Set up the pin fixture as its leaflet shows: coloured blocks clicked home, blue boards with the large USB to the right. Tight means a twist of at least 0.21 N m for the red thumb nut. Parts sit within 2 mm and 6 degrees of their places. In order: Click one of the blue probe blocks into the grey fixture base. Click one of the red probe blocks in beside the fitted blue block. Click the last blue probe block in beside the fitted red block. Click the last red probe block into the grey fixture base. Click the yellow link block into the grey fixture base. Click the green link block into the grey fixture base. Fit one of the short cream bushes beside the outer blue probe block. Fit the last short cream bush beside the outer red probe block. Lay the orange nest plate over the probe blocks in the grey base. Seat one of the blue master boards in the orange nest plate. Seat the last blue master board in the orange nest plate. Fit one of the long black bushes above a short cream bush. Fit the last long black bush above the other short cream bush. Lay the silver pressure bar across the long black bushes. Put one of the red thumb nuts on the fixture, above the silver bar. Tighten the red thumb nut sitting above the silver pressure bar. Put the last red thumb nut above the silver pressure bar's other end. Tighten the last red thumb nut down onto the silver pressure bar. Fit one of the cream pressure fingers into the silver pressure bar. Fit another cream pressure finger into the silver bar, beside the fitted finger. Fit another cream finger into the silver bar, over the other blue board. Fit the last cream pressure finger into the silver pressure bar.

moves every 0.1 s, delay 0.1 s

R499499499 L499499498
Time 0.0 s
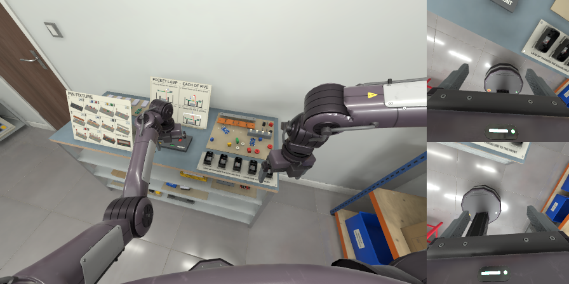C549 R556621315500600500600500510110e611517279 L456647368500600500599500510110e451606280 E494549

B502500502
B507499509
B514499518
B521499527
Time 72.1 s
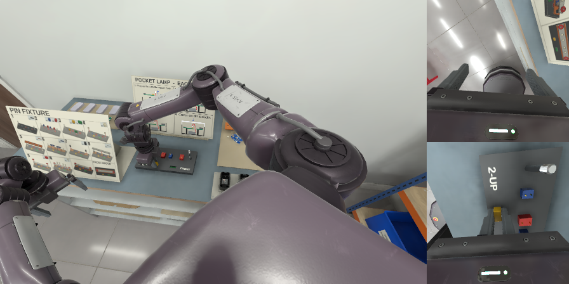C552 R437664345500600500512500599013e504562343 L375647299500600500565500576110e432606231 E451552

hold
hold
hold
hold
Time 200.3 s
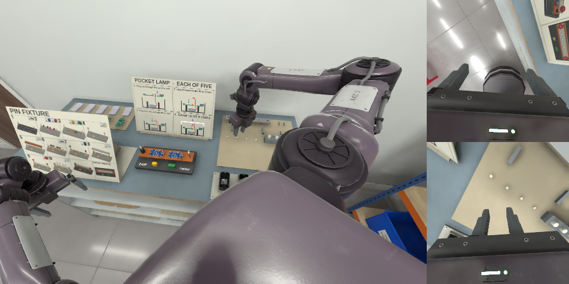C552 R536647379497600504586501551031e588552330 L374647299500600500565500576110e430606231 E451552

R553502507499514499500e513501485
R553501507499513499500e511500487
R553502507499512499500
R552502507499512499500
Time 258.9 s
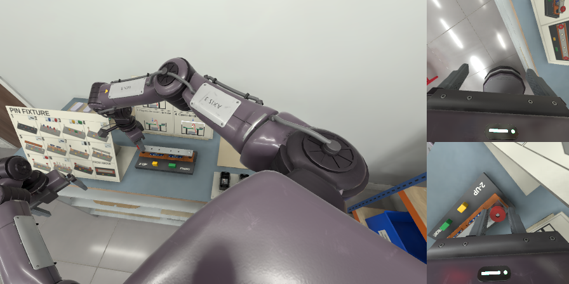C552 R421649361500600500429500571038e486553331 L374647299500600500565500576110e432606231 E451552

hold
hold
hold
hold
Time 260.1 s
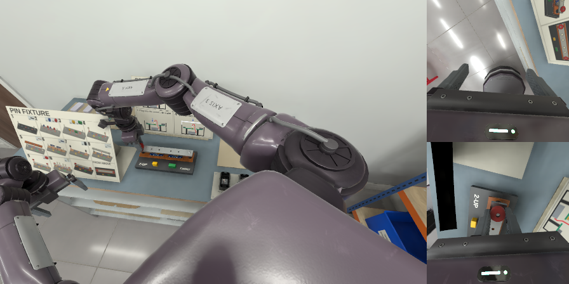C552 R421650361500600500491500600027e485556331 L374647299500600500565500576110e432606231 E451552

R502499498500550500500
R502499498501550500500
R502499498501538500500e496503496
R502499498500518500500
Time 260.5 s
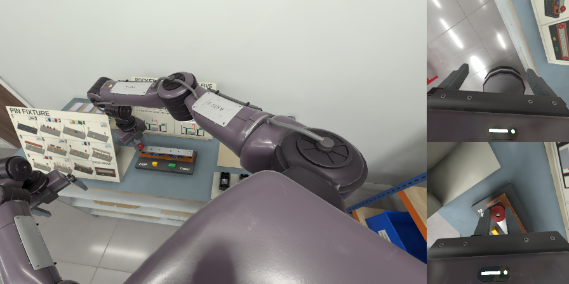C552 R421650361500600500564500577027e485560331 L374647299500600500565500576110e431606231 E451552

hold
hold
hold
R502499498501500500511
hold
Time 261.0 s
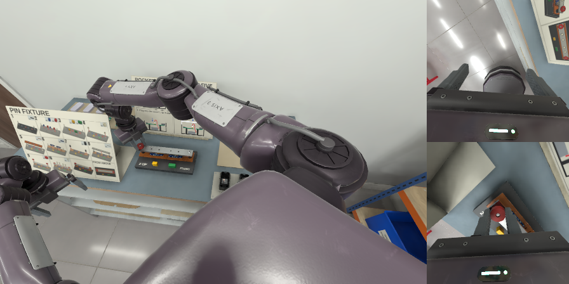C552 R421650361500600500567500574027e485559331 L374647299500600500565500576110e431606231 E451552

hold
hold
hold
hold
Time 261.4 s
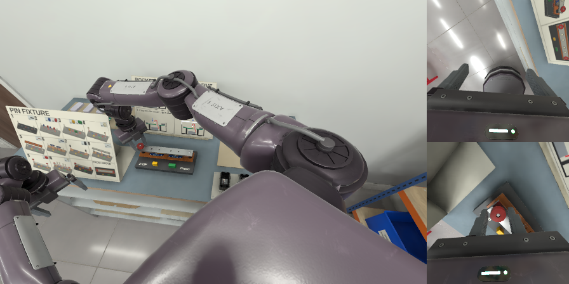C552 R421650361500600500567500574038e486559331 L374647299500600500565500576110e432606231 E451552

R503499498500488500500
R503499498500468500500
R502499498500455500500
R502498498500451500500
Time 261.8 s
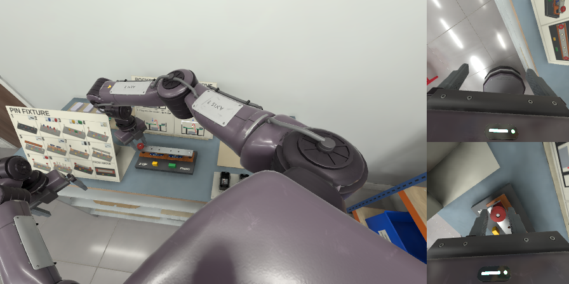C552 R421650361500600500541500591038e486558331 L374647299500600500565500576110e432606231 E451552

R502498497500450500500
R503499498500451500500
R502499498500451500500e495491495
R502499498500450500500
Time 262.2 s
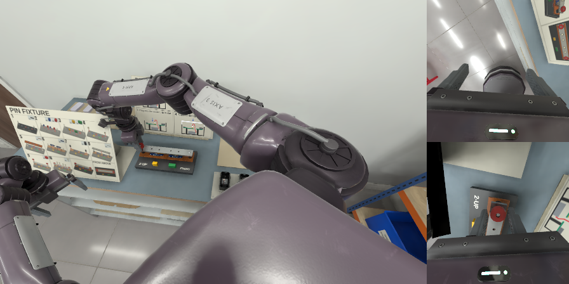C552 R421650361500600500467500595038e486554331 L374647299500600500565500576110e432606231 E451552

R502498498500461500500
R502499498500482500500
hold
R502500499
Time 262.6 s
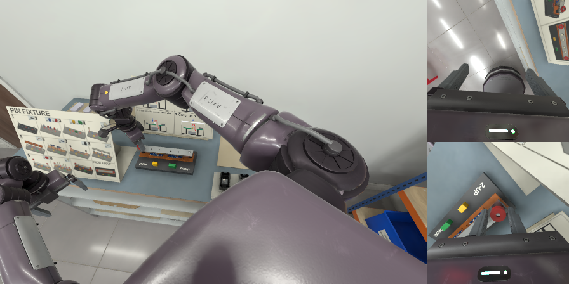C552 R421650360500600500429500571038e485552331 L374647299500600500565500576110e432606231 E451552

R502500499500500500462
hold
hold
hold
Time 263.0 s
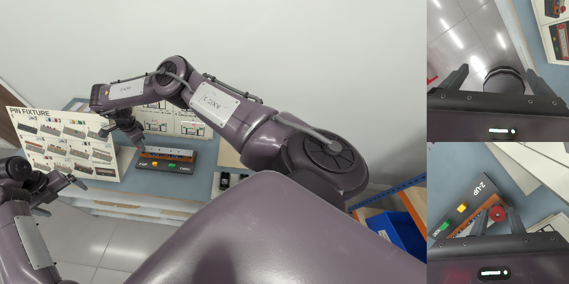C552 R421650361500600500429500570038e485552331 L374647299500600500565500576110e432606231 E451552

hold
hold
hold
hold
R502499498500512500500
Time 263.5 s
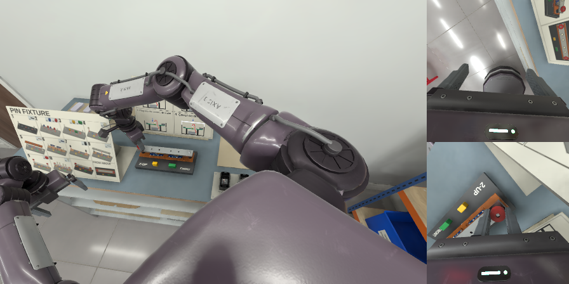C552 R421650361500600500429500571027e485552331 L374647299500600500565500576110e432606231 E451552

R502499498500532500500
R502499498500545500500
R502499498500549500500
R502499498500550500500
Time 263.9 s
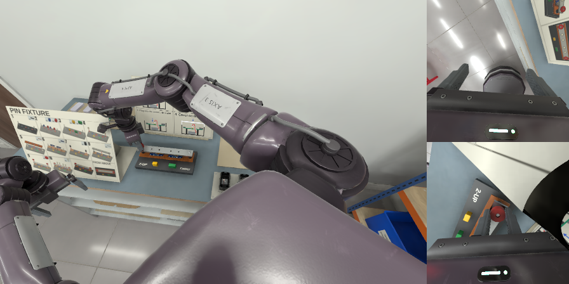C552 R421650360500600500472500596027e486556331 L374647299500600500565500576110e432606231 E451552

R502499498500550500500
R502499498500550500500
R502499498500550500500
R502499498500538500500
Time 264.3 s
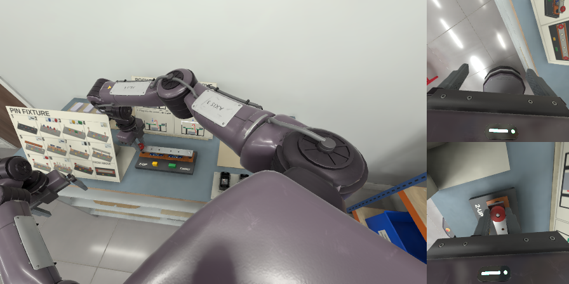C552 R421650361500600500546500589027e486560331 L374647299500600500565500576110e432606231 E451552

R502499498500518500500
hold
hold
R502499498500500500511
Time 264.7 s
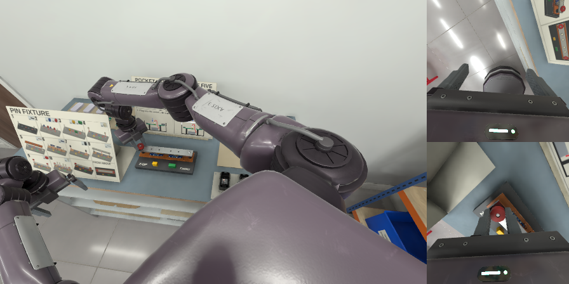C552 R421650361500600500568500574027e485561331 L374647299500600500565500576110e431606231 E451552

hold
hold
hold
hold
hold
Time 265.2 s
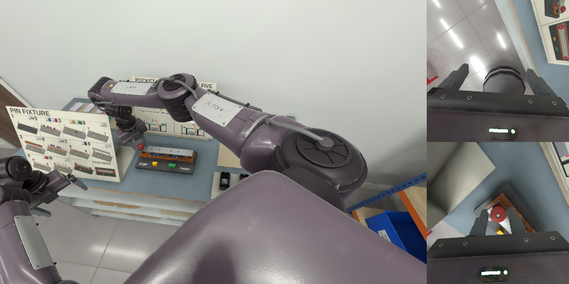C552 R421650361500600500568500574038e485561330 L374647299500600500565500576110e432606231 E451552

R503498497501496500500
R503498497501478500500
R503499498500460500500
R502499498500452500500e494493496
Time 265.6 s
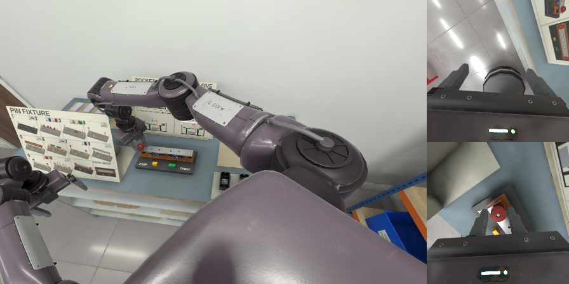C552 R421650361500600500549500587038e486560331 L374647299500600500565500576110e432606231 E451552

R502499498500450500500
R503498498500450500500
R502499498500450500500
R502499498500451500500
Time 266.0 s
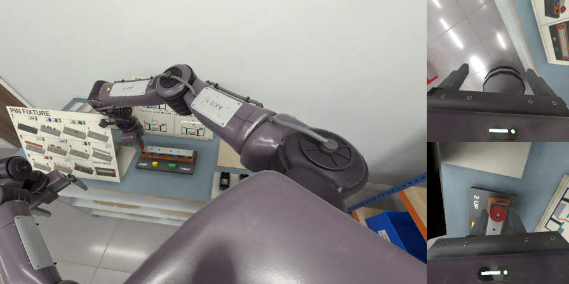C552 R421650361500600500467500594038e486555331 L374647299500600500565500576110e432606231 E451552

R502499498500454500500
R502499498500471500500
hold
R502499498
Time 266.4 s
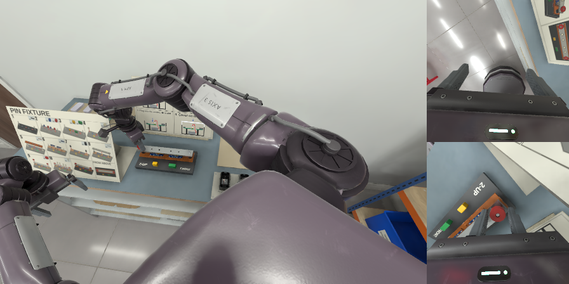C552 R421650361500600500429500571038e485553331 L374647299500600500565500576110e432606231 E451552

R502499499501500500462
hold
R503499498
hold
